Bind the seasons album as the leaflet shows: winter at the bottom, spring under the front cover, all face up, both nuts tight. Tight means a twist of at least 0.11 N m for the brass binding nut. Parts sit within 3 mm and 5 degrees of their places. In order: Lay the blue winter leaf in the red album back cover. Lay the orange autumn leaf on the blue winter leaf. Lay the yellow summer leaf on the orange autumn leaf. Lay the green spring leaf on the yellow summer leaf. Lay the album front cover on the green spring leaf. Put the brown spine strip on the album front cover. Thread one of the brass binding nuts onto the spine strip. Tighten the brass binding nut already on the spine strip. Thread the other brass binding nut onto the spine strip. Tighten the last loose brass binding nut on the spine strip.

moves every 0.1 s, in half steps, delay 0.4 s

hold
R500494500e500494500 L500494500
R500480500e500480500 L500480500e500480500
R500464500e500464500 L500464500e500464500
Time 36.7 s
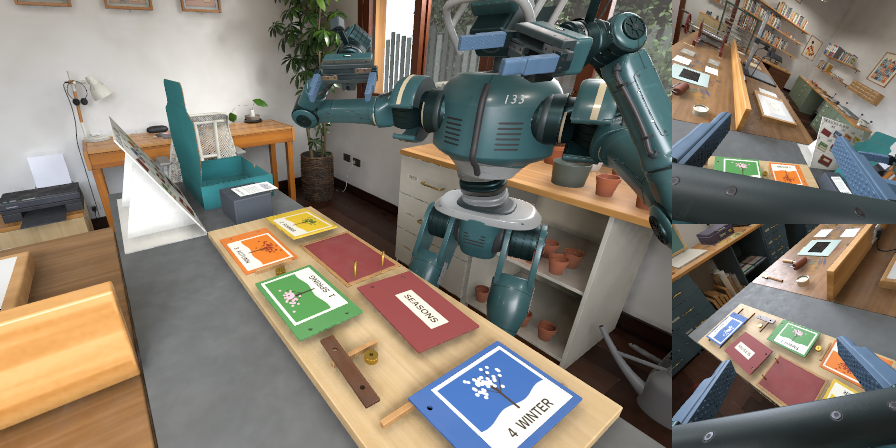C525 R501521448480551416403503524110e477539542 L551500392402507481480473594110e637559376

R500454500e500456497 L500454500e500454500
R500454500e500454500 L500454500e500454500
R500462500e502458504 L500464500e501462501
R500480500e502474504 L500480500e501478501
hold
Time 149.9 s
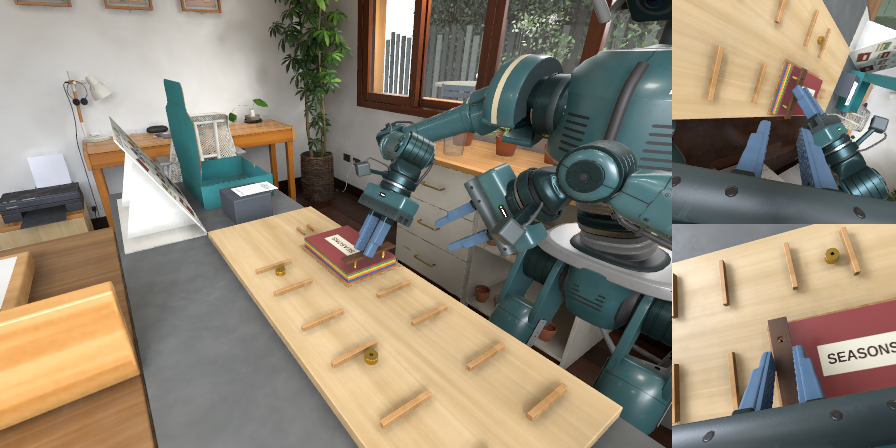C525 R512589404455584470445500583020e539554495 L541564376448564557457423547030e620548292

R500510500
hold
hold
hold
hold
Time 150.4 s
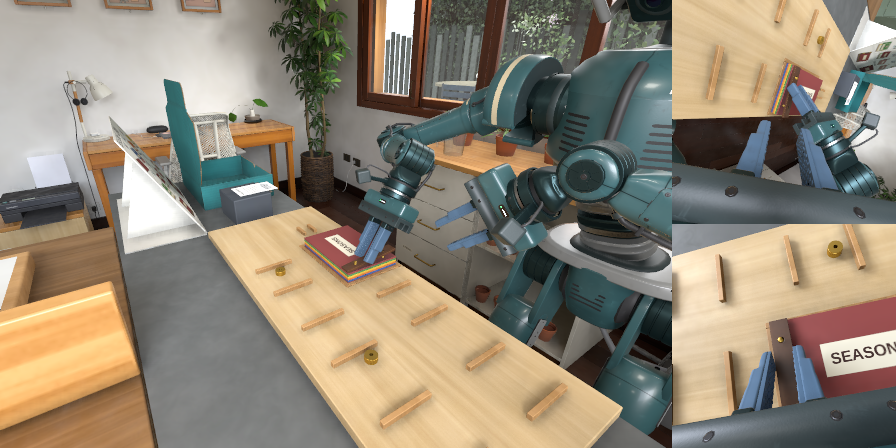C525 R513593404455584470445500583020e540555495 L541564376448564557457423547030e620548292

R502502501
hold
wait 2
R500500500499502504500
R501500498496502505500
R501500498497502503500
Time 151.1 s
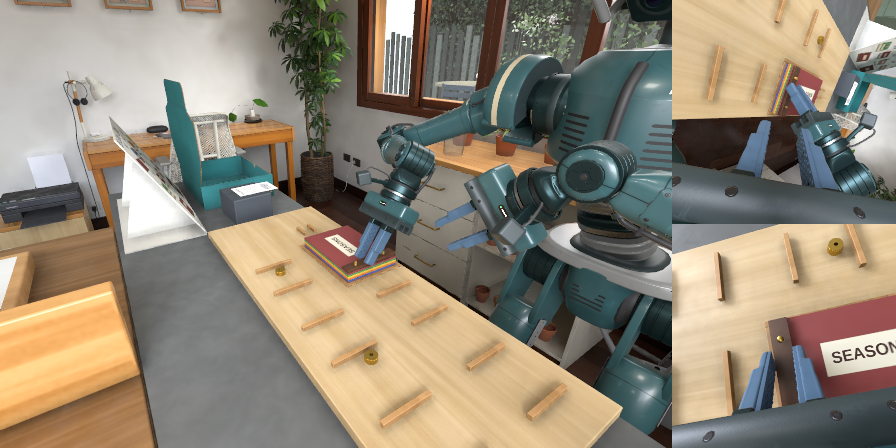C525 R513593404455584470445500583020e540555495 L541564376448564557457423547030e620548292

hold
hold
R500500500500500500519
hold
hold
hold
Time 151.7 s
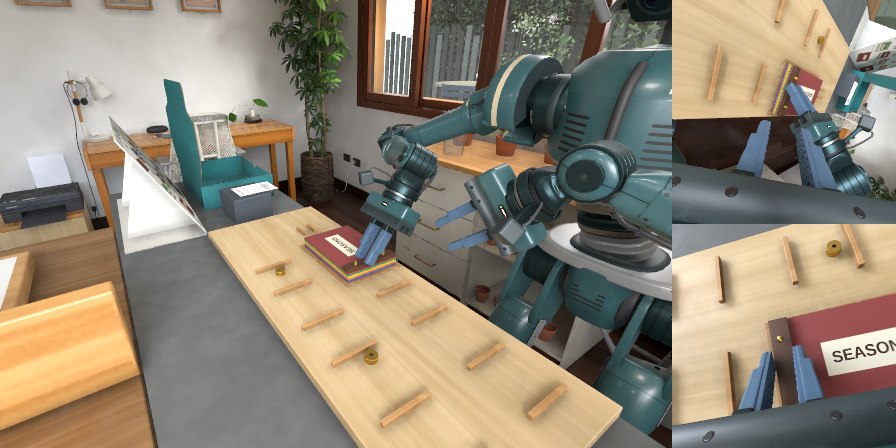C525 R513593404452582469446500584020e540556495 L541564376448564557457423547030e620548292

R500498500
R500490500 L501500498
R501478498 L501500496
R501470492502494501500 L504500495
R500466483504486500500 L505500493
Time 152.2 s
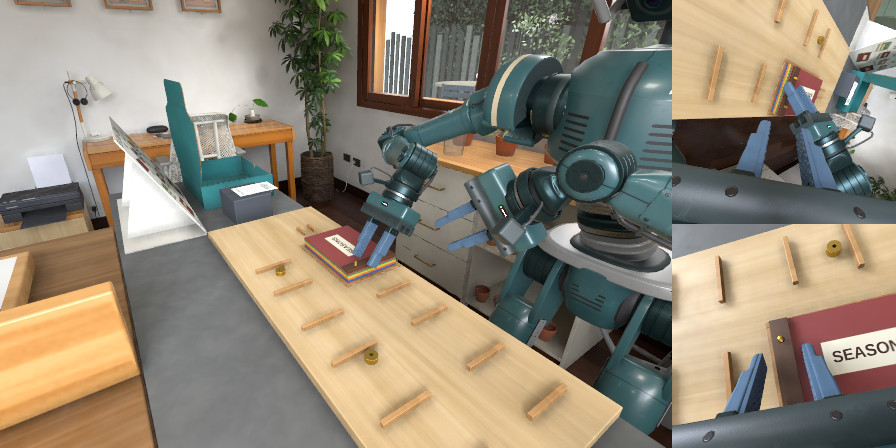C525 R513593404452582469446500584039e540556495 L541564376448564557457423547030e620548292

R501476470510478497500 L505500491500498500500
R500486460514470497500 L505500491
R501496453516466498500 L505500491
R499498452516464498500 L505500493
R499500452516464498500 L505502493
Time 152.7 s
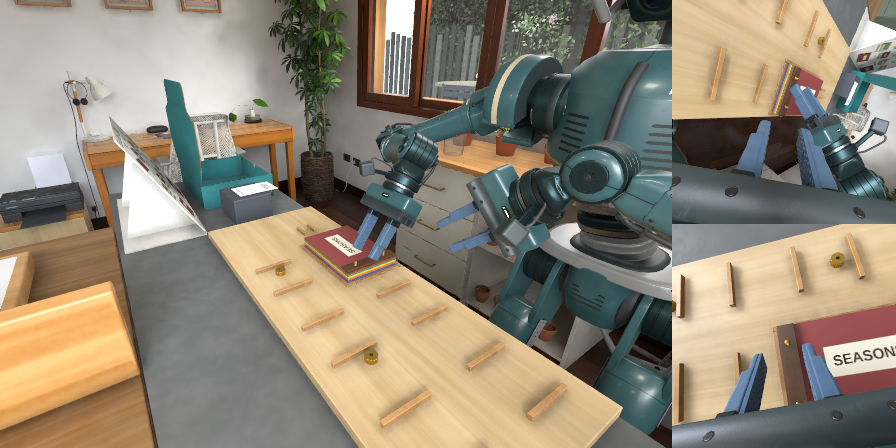C525 R513587402455583468440498580039e537555491 L542564375448564557457423547030e622548291

R499500452516464498500 L505502491
R501500453514464497500 L505500491
R501498453514466497500 L505500493
R500498455516466498500 L505500493
R500500455516464498500 L505500493500498500500
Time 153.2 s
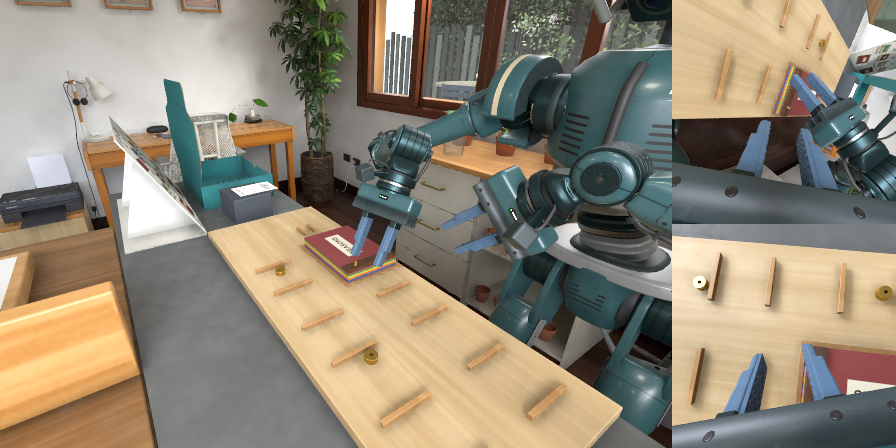C525 R513586391466588468420491560039e532557480 L543564373448564557457423547030e624548290

R500500455514464497500 L505500493
R500500455514466497500 L505500493
R498500454516466498500 L505500493
R498500454516466498500 L505500493
R500502455516464498500 L503500493
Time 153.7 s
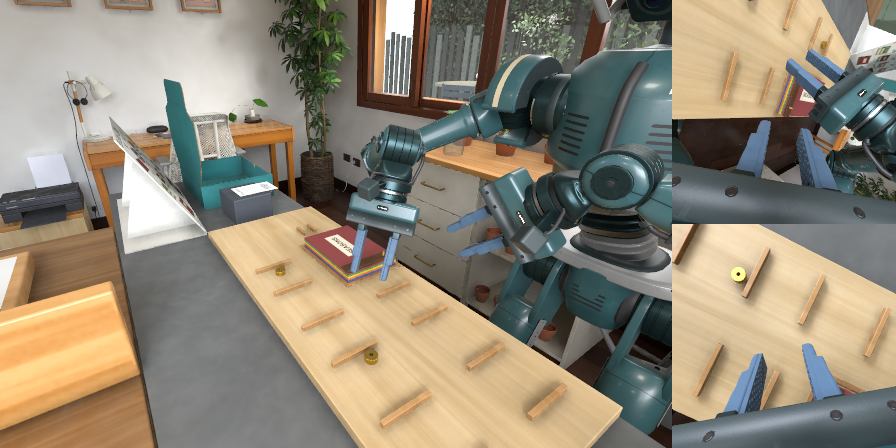C525 R513586378479594472405487529039e526557465 L545564371447564556456423546030e626548289

R499502457514464497500 L503500493
R499502457514466497500 L505500491
R497500456515466499500 L507500492
R497500456515464499500 L505500491
R497502456514466497500 L505500493500498500500
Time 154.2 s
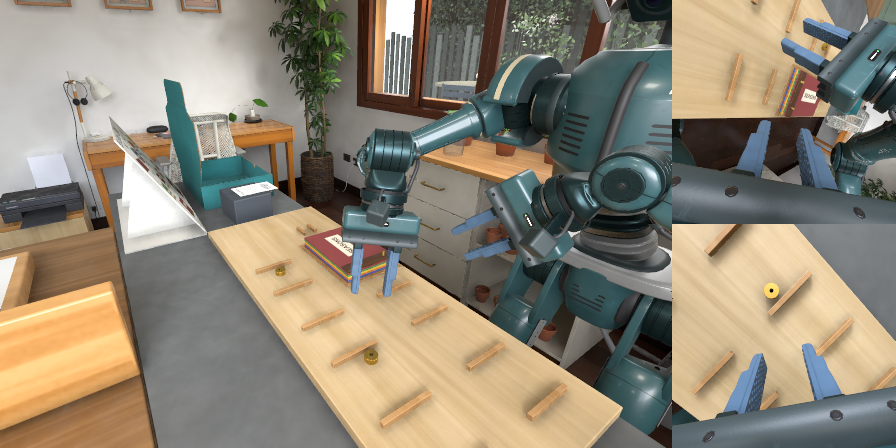C525 R513586365491598481401489491039e523552445 L546564369447564556456423546030e628548288

R499514459514468497500 L505500493
R498526461513468499500 L505500493
R496532471509476499500 L505500493
R498532482506486500500
R499520491503492499500 L501500498
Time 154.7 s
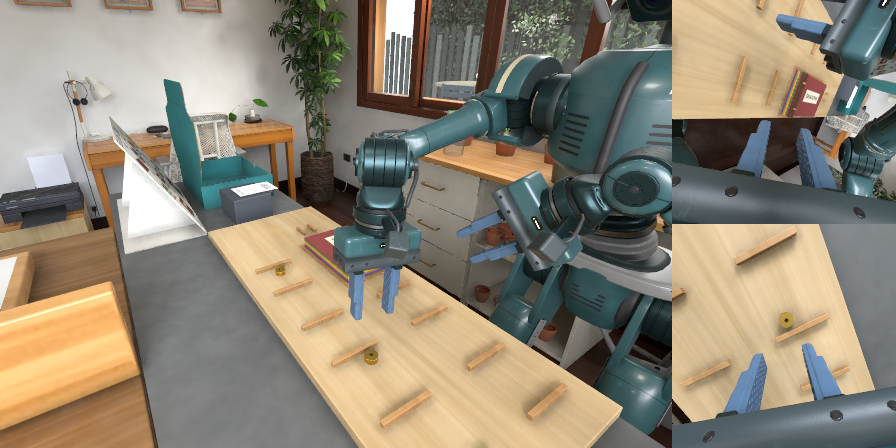C525 R512587353498600493409496459039e525546427 L547564367447564556456423546030e631548287

R500510496
hold
hold
hold
R500506500
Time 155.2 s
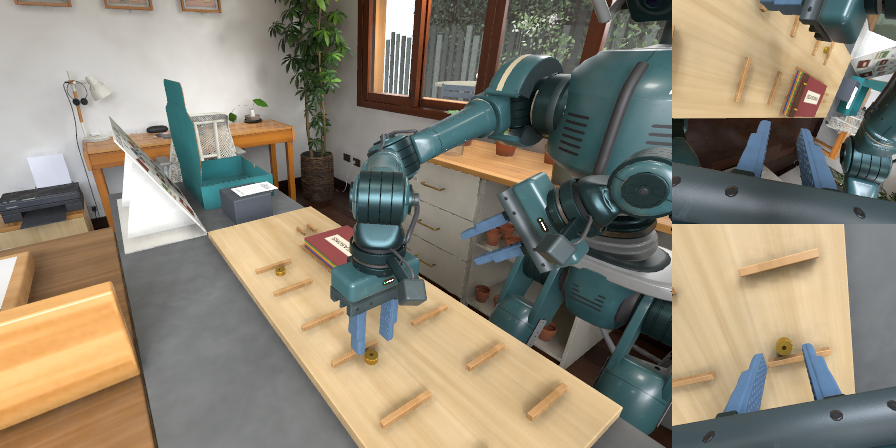C525 R512594348500600500417500445039e527546420 L548564366447564556456423546030e632548286

R502514501
R503524499
R501528498
R500524500
R500514500
R500506500
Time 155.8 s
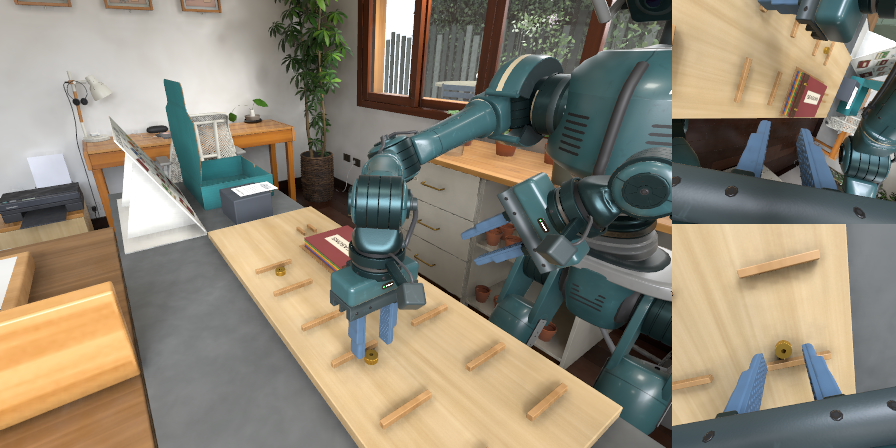C525 R512596347500600500417500445039e527547420 L548564366447564556456423546030e632548286

hold
hold
R500500500500500500460
hold
hold
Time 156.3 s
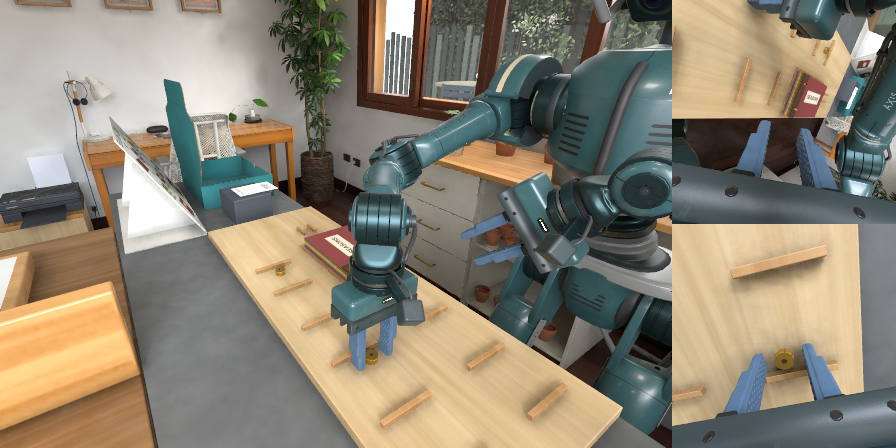C525 R512601347500600500417500445039e528549420 L548564366447564556456423546030e632548286

hold
hold
hold
R500498500
R499484502
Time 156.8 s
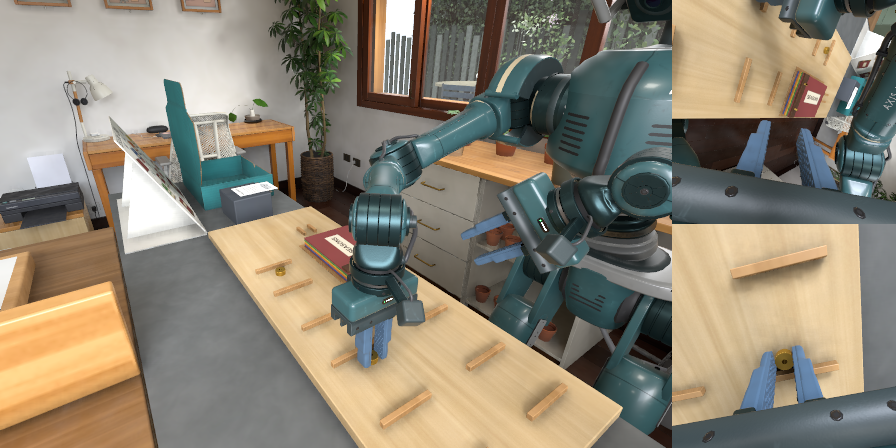C525 R512601347500600500417500445018e528549420 L548564366447564556456423546030e632548286

R499466508
R498450527502496501500
R496446550502490501500
R490460576500486500500
R488482594501484498500e478508590
R487496606501482498500e485514601
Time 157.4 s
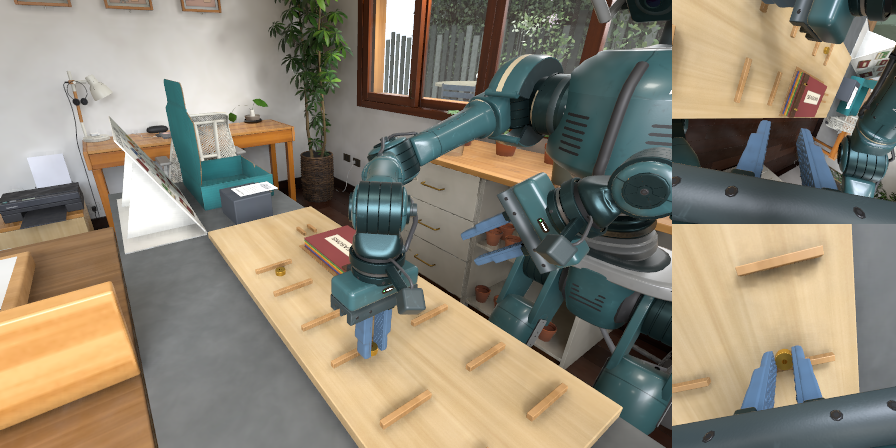C525 R512594350500600500417500444018e526546423 L548564365447564556456423546030e632548286

R489502607501480498500
R489502607503480499500
R486502608503480499500
R487502606501482498500
R489502603500482500500
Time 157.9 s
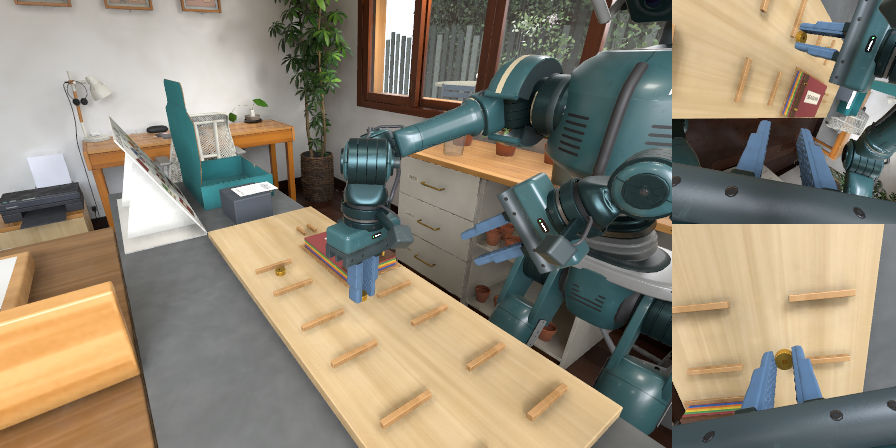C525 R509589371500600499426499433018e522547441 L548564366447564556456423546030e632548286

R492502578500486500500
R493502551501490498500
R497502525
hold
R499500502
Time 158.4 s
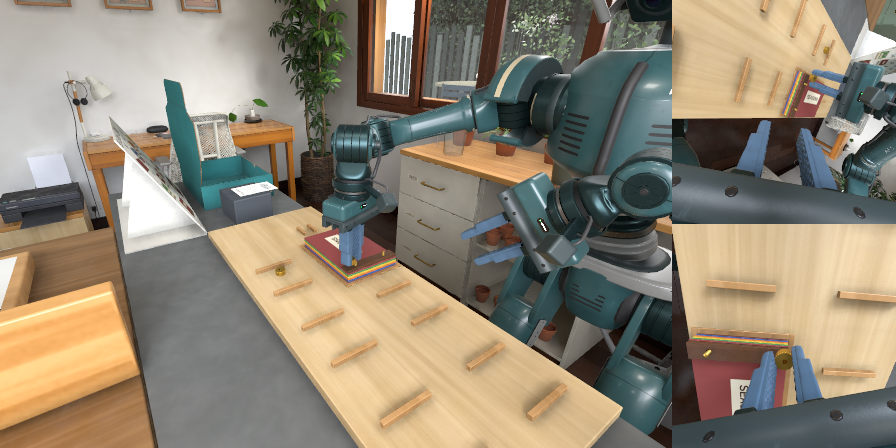C525 R506589399499600499438499421018e523545468 L548564366447564556456423546030e632548286

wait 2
R506500496
R512502492
R517504489
R517506489
R512508492
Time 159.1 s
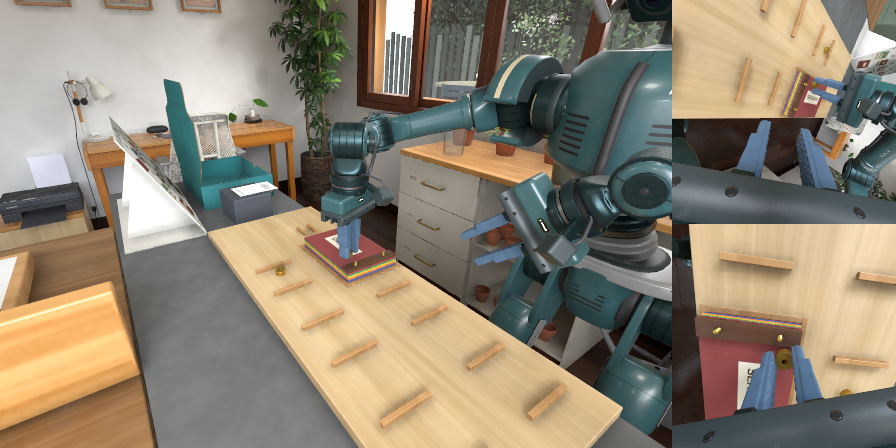C525 R506589403500600500440500420018e524544475 L548564366447564556456423546030e632548286

R503508497
R500510500
R500510500
R500510500
R500506500
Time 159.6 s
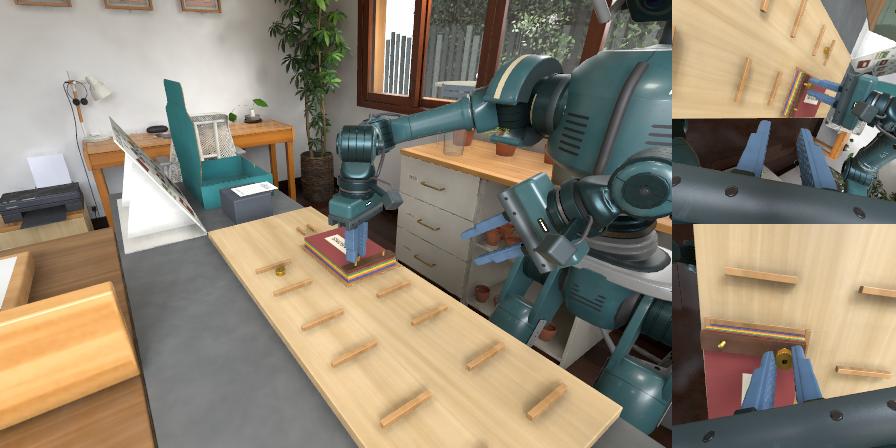C525 R509590401500600500441500420018e524545473 L548564366447564556456423546030e632548286

hold
hold
R500504500500544500500
R500504500500588500500
R500504500500606500500
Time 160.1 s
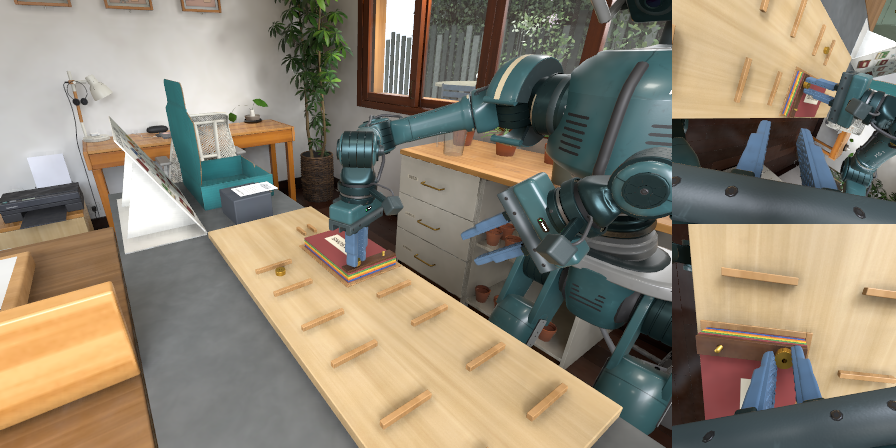C525 R509592401500600500441500420017e524546474 L548564366447564556456423546030e632548286

R500504500498608499500
R500504500498610499500
R500504500498610499500
R500504500498610499500
R500504500499608497500
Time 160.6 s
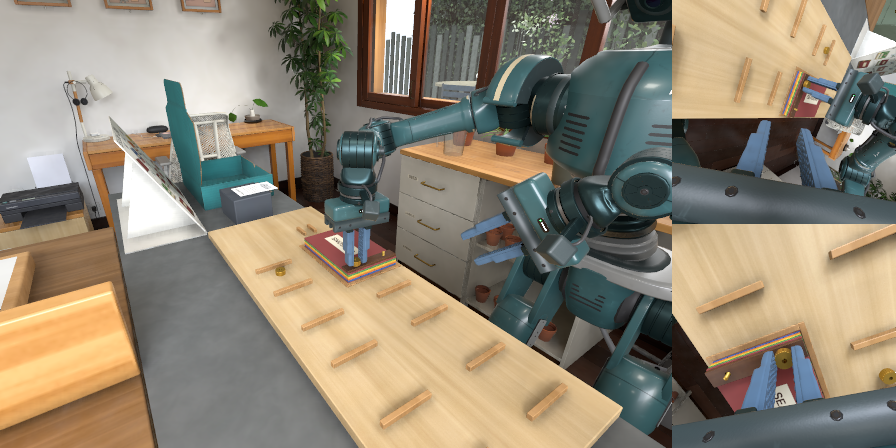C525 R509592401500600500403500476017e525548473 L548564365447564556456423546030e632548286

R502504501499608497500
R502504501499608497500
R502504501499608497500e501504498
R503502499499608497500
R503502499498610499500
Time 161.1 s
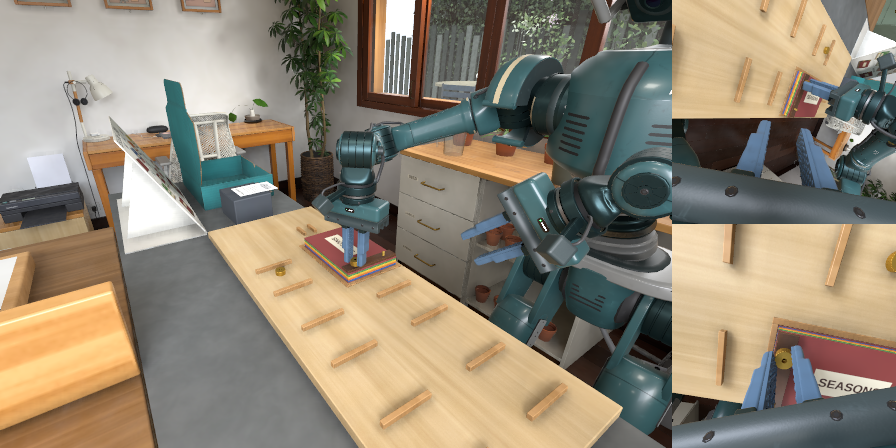C525 R508592401500600500427500569017e526551472 L548564366447564556456423546030e632548286

R503504499498610499500e503504499
R503504499498608499500e499492504
R503502499498608499500
R503502499496608499500
R503502499496608499500
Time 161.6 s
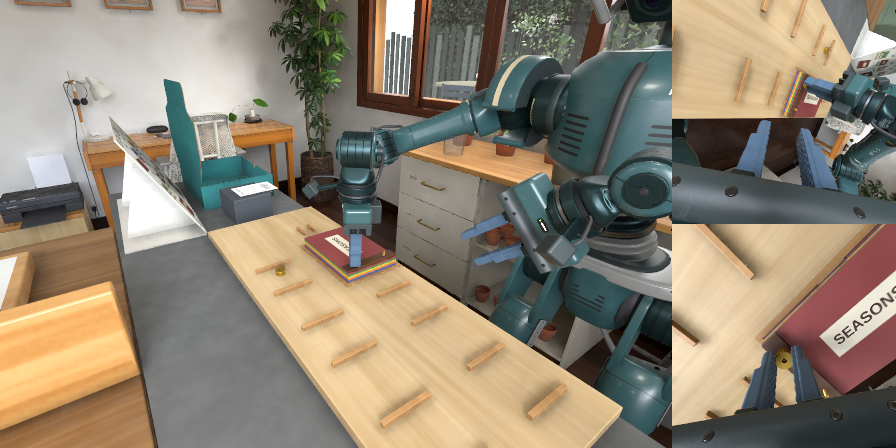C525 R508592401499600500508500600017e526552472 L548564366447564556456423546030e632548286

R501502496496610499500
R501502496498602499500
R501502496498566499500
hold
hold
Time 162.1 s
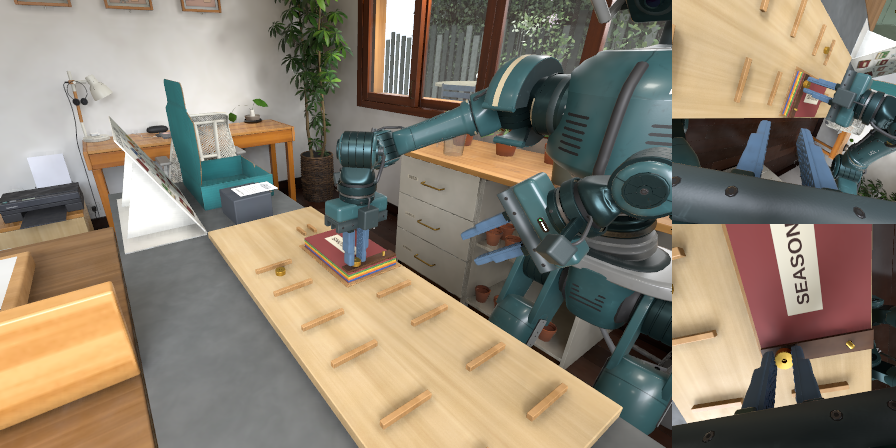C525 R509592402499600500588500548017e527553472 L548564366447564556456423546030e632548286

hold
R500500500500500500500
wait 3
R499502497500454500511
R500502496500410500500
R501502498500392500500
R500500500500390500500
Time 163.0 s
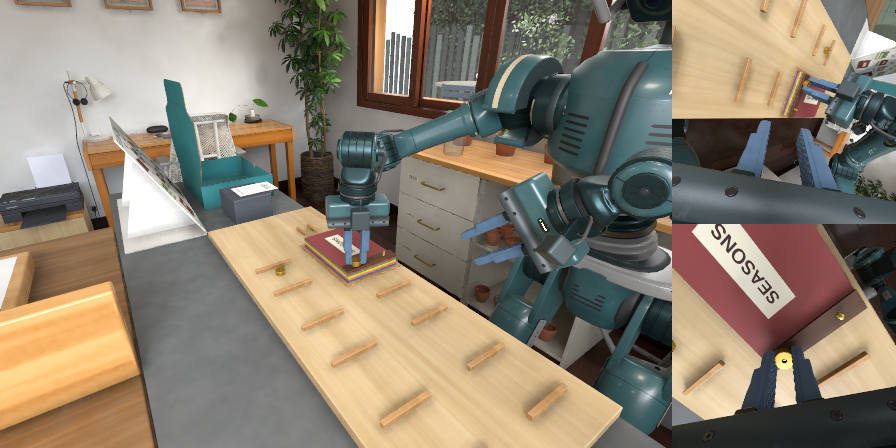C525 R509592402499600500599501511017e527555471 L548564365447564556456423546030e632548286

R500500500502388501500
R498500499502390501500
R500500500502390501500
R500500500500390500500
R500500500500388500500
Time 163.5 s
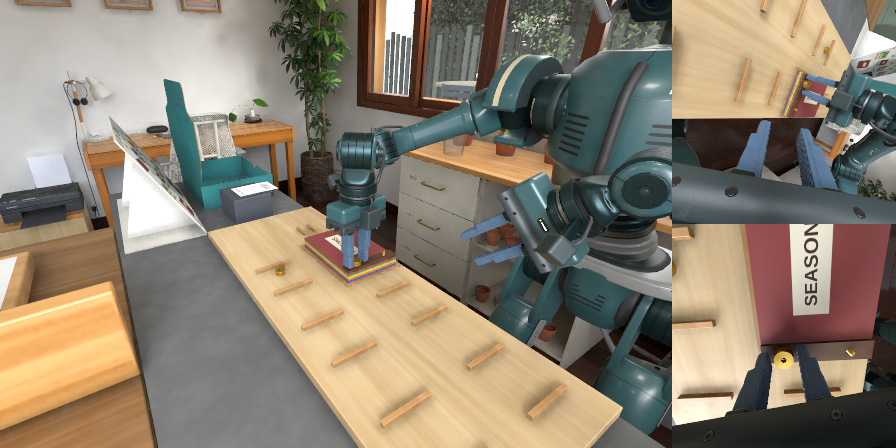C525 R509593401500600500559500581028e526552472 L548564366447564556456423546030e632548286

R500500500501388503500
R500498500501388503500
R500498500500390500500
R500500500500390500500
R500502500502390501500
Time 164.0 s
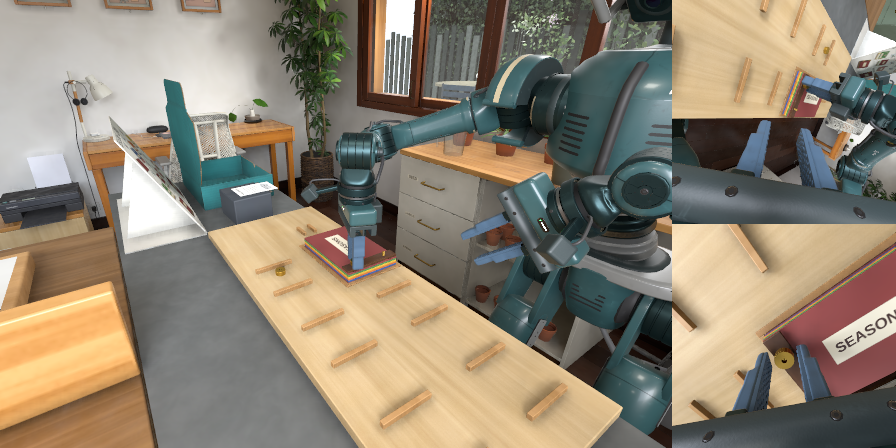C525 R509593401500600500472500596028e525549473 L548564366447564556456423546030e632548286

R500500500502390501500
R500498500502390501500
R500500500502388501500
R500500500500390500500
R500500500500390500500
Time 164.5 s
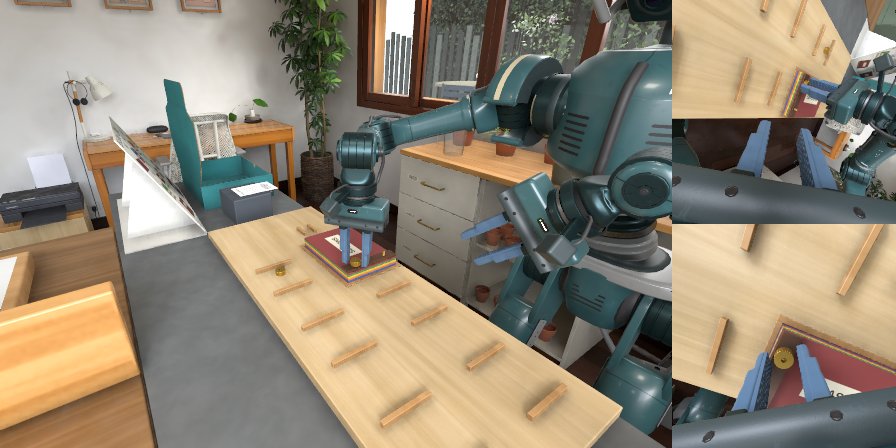C525 R509593401500600500403500526028e524546474 L548564366447564556456423546030e632548286

R500500500502388501500
R500500500502390501500
R500500500502390501500
R500500500502390501500
R500500500500390500500
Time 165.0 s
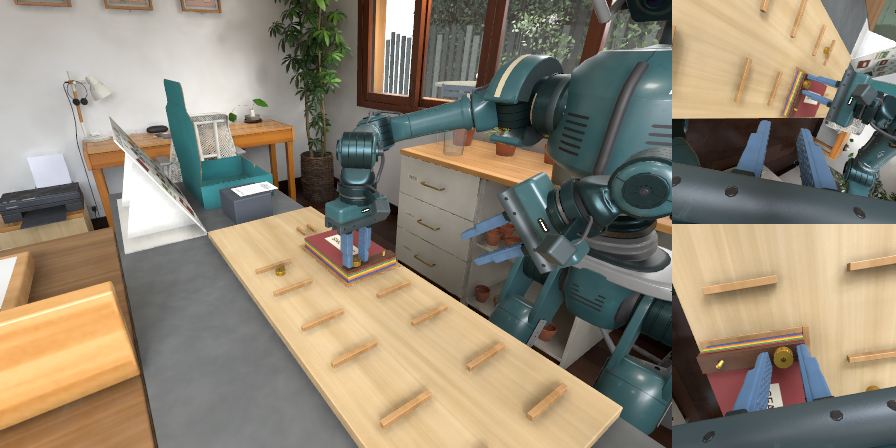C525 R509593401500600500435500424028e524543474 L548564366447564556456423546030e632548286

R500500500500390500500
R500500500502388501500
R500500500502390501500
R500500500502396501500
R500498500500434500500
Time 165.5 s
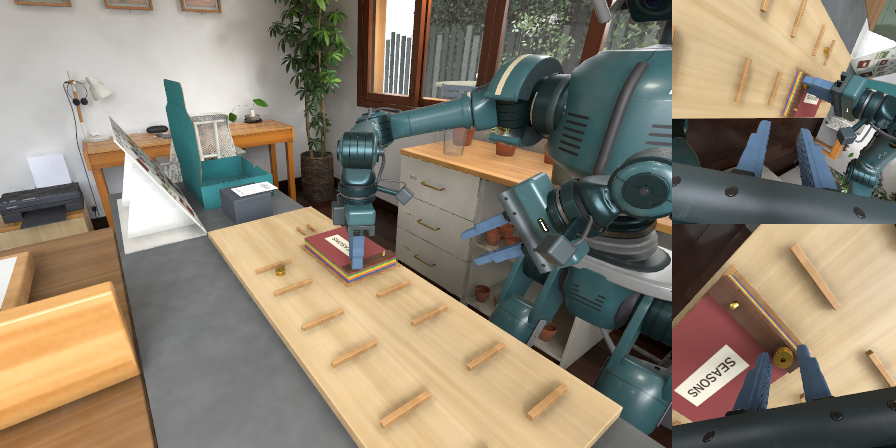C525 R509593401500600500520500402028e523541474 L548564366447564556456423546030e632548286

R500500500500476500500
R500500500
hold
R500500500500508500471
R500500500500544500500
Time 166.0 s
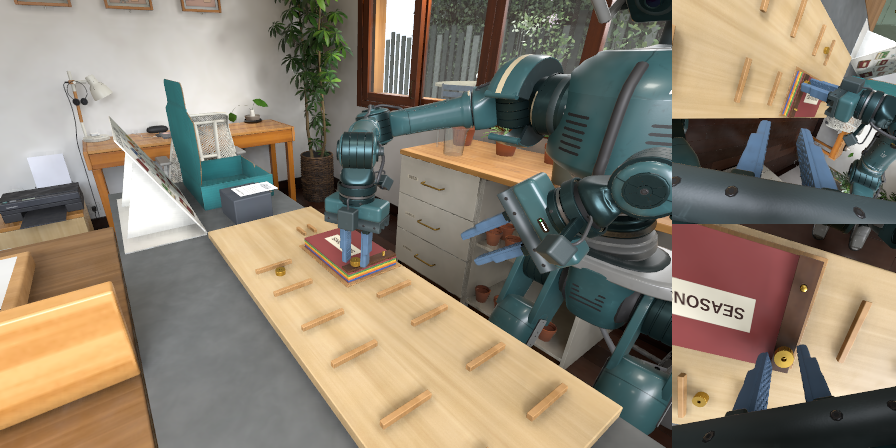C525 R509592401500600500589500455028e523540475 L548564366447564556456423546030e632548286

R500500500500586500500
R500500500498606499500
R500500500498610499500
R501500498498610499500
R501500498498610499500
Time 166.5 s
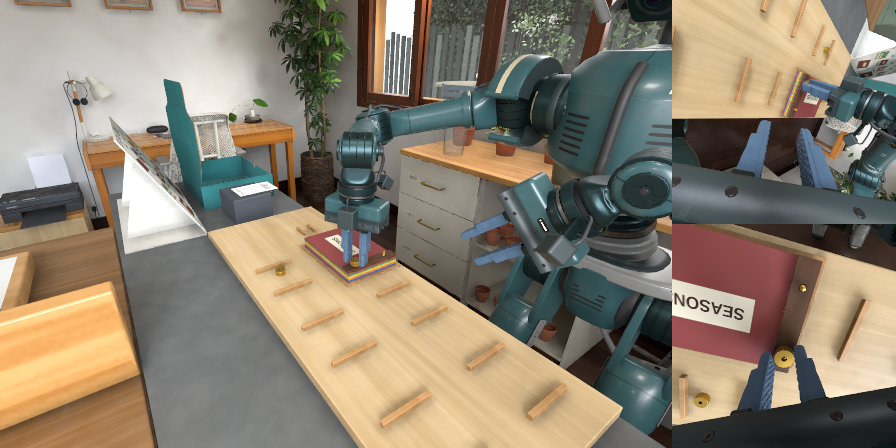C525 R509592401500600500583500444018e523540474 L548564366447564556456423546030e632548286

R501500498498608499500
R501500498498610499500
R501500498496612499500
R501500498496612500500e501502503
R501500498497610501500
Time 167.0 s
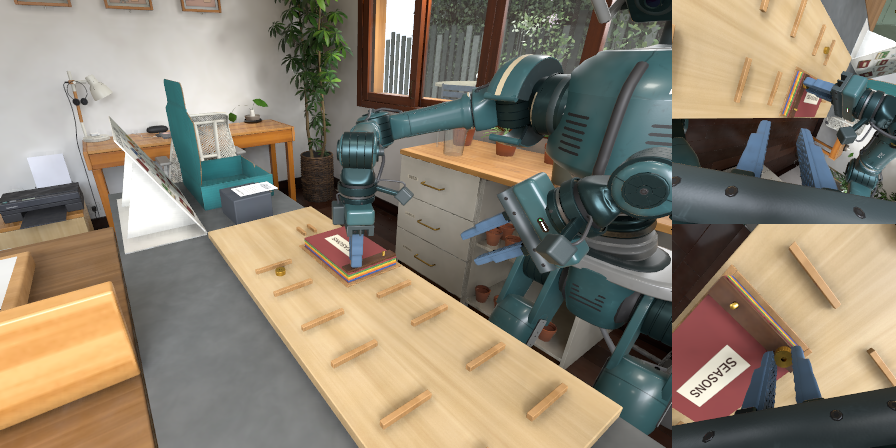C525 R509592401500600501488501401017e524543474 L548564366447564556456423546030e632548286

R501500498498610499500
R501500498498612499500
R501500498498610499500
R501500498497610501500
R501500498497610501500
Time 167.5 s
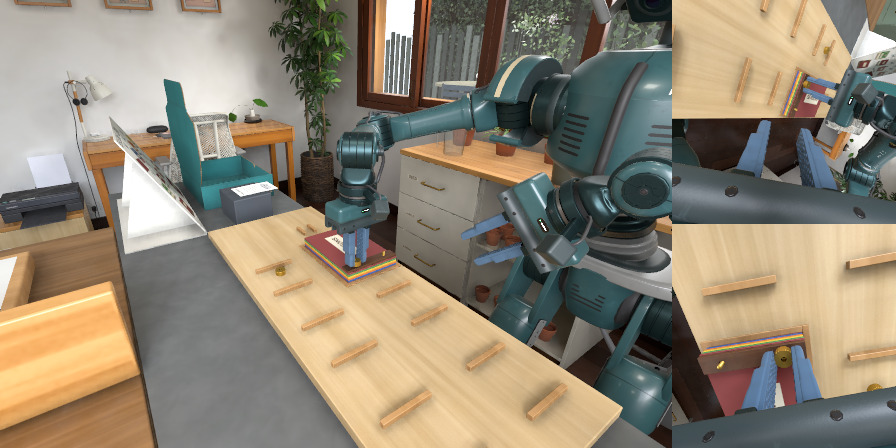C525 R509593401500600501409500458017e524544474 L548564366447564556456423546030e632548286

R501500498498610499500
R501500498498612499500
R501500498498612499500
R501500498498610499500
R501500498498608499500
